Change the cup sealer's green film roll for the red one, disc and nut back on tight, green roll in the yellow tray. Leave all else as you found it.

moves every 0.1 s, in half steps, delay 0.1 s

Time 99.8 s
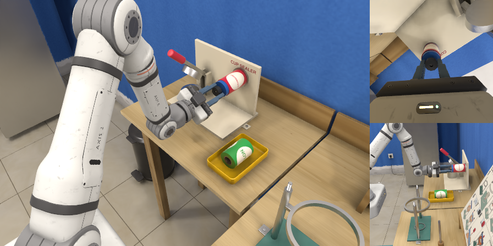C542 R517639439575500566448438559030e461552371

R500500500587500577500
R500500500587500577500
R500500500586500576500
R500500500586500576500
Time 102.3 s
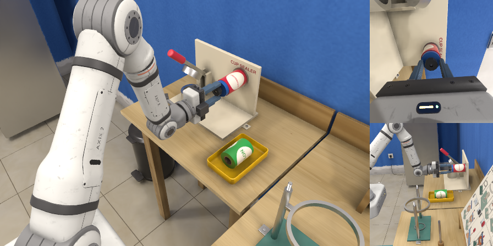C542 R517639439575500566492401509041e461552371

R500500500413500423500
R500500500413500423500
R500500500413500423500
R498498499413500423500
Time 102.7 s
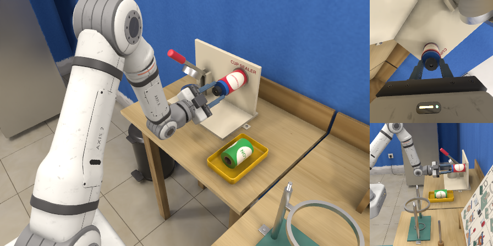C542 R517639439575500566447441561041e461552371

R498500499413500423500
R500500500413500423500
R500500500413500423500
R500498500414500424500
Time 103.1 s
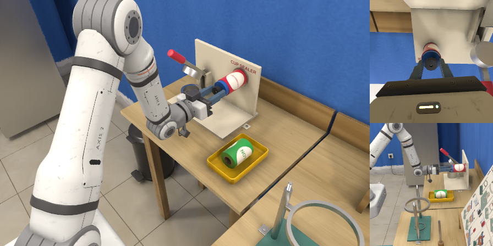C542 R517639439575500566435521573041e461552371

R500498500414500424500
R500500500413500423500
R500500500413500423500
R500500500413500423500
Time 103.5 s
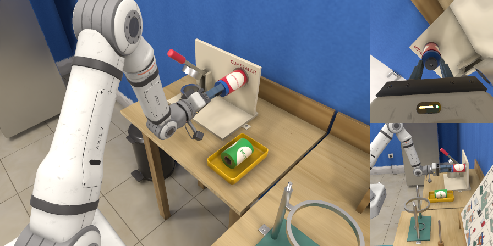C542 R517639439575500566466586538041e461552371

R500500500413500423500
R500500500413500423500
R500500500413500423500
R500498500414500422500
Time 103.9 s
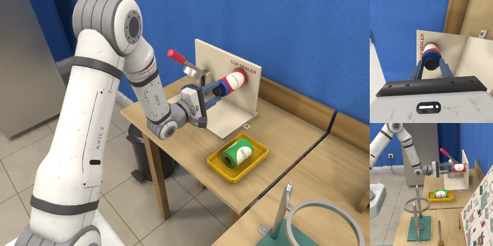C542 R517639439575500566519596478041e461552370

R500498500415500423500
R500500500419500428500
R498500499447500454500
R498500499479500481500
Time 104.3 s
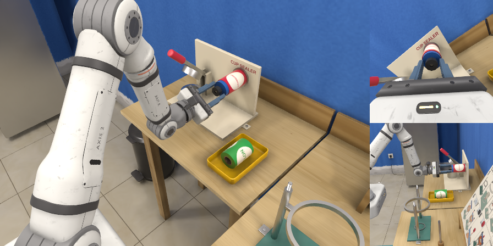C542 R517639440575500566559545433041e461552371

hold
hold
R500498500505500504460
R501498498512500511500
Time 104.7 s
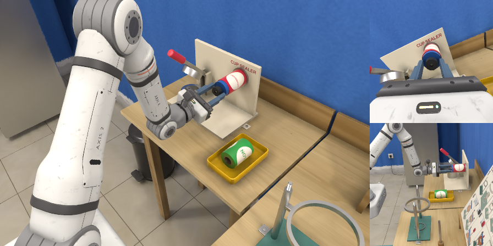C542 R517639439575500566562534429041e461552371

R500500500539500535500
R500500500568500559500
R500500500584500574500
R500500500587500577500
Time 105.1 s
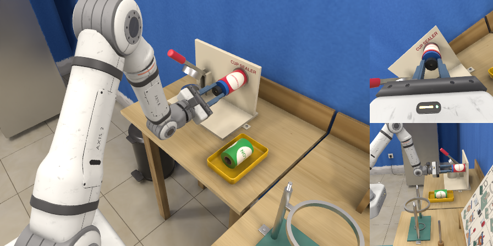C542 R517639439575500566551564442031e461552371

R500500500587500577500
R500500500587500577500
R500500500587500577500
R500500500587500577500
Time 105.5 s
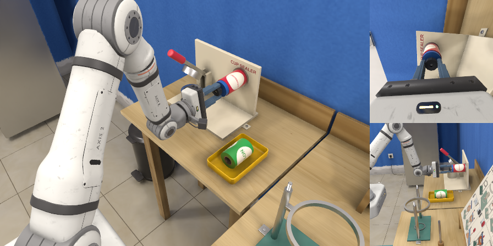C542 R517639439575500566496600505030e461552371

R500500500587500577500
R502500501587500577500
R502500501587500577500
R502500501587498577500
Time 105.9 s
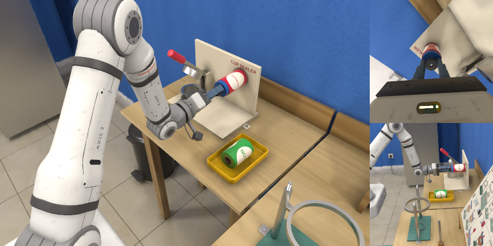C542 R517639439575499566449563559030e461552371

R502500501587498577500
R502500501586498576500
R502500501586498576500
R502500501587498577500
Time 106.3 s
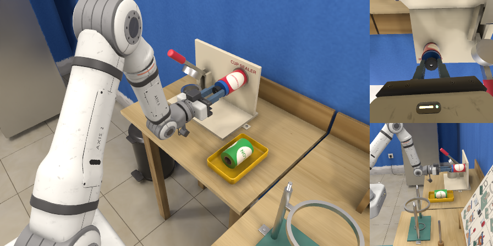C542 R517639439576500566434496575030e461552371

R502500501587498577500
R502500501587498577500
R502500501587498577500
R502500501587498577500
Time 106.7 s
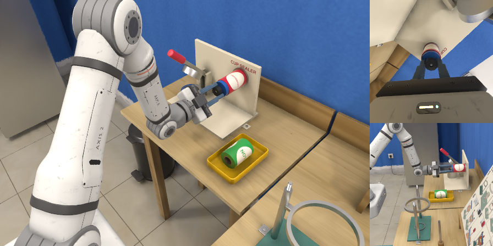C542 R517639439576500566463418543030e461552371

R502500501587498577500
R502500501587500577500
R502500501587500577500
R502500501587500577500
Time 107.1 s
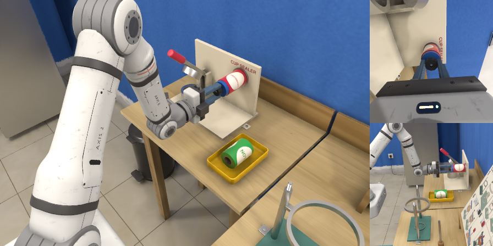C542 R517639439575500566508401491030e461552371

R502500501587500577500
R502500501587500577500
R502500501587500577500
R502500501581500572500
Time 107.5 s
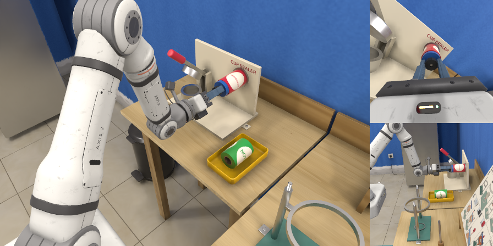C542 R517639439575500566554442439030e461552371

R502500501553500546500
R502500501521500519500
hold
hold
